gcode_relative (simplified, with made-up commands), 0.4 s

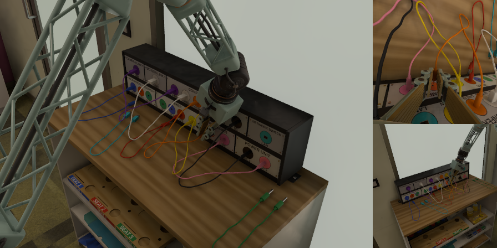R 178 -770 74, 42 -13 -90, 91 1 42, 11. Base. Camera -547 -4 817, 61 -57 -56, -69 -73 0

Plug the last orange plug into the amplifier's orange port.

G91 G1 X0.2 Y-8.1 Z-1.1 A0.0 B0.0 C-0.6 S0.0
